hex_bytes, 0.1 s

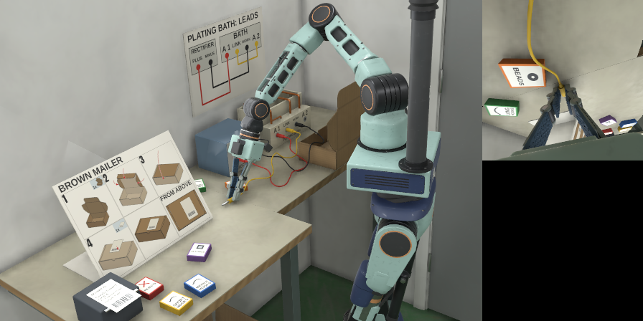R -98 969 1775, -32 89 -31, 71 1 -70, 13. Base. Camera 993, -3 43 90, 100 8 0

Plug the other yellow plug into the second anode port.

7E68067CD800800800FFF800800800
